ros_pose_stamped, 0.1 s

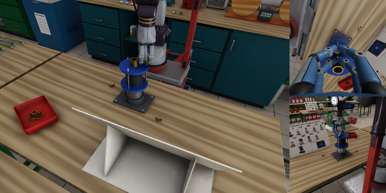R 648 100 222, 0 0 -100, 87 49 0, 0, tips 19 -8 146, 18 6 146, -18 4 146, -18 -6 145. Base. Camera 1255 375 611, -68 -30 -66, -43 90 3
pose: {position: {x: 0.6475, y: 0.1001, z: 0.2215}, orientation: {x: 0.503, y: 0.864, z: -0.001, w: 0.000}}
gripper: {position: 0.0000}
thumb: {thumb_x: 0.0187, thumb_y: -0.0076, thumb_z: 0.1455}
index: {index_x: 0.0184, index_y: 0.0059, index_z: 0.1458}
middle: {middle_x: -0.0184, middle_y: 0.0042, middle_z: 0.1456}
ring: {ring_x: -0.0184, ring_y: -0.0061, ring_z: 0.1452}
base: {forward: 0.0000, left: 0.0000, turn_left: 0.000}

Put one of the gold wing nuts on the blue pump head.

pose: {position: {x: 0.6477, y: 0.1002, z: 0.2216}, orientation: {x: 0.503, y: 0.864, z: 0.000, w: 0.000}}
thumb: {thumb_x: 0.0187, thumb_y: -0.0086, thumb_z: 0.1446}
index: {index_x: 0.0184, index_y: 0.0071, index_z: 0.1459}
middle: {middle_x: -0.0184, middle_y: 0.0051, middle_z: 0.1451}
ring: {ring_x: -0.0184, ring_y: -0.0073, ring_z: 0.1454}
base: {forward: 0.0000, left: 0.0001, turn_left: 0.000}
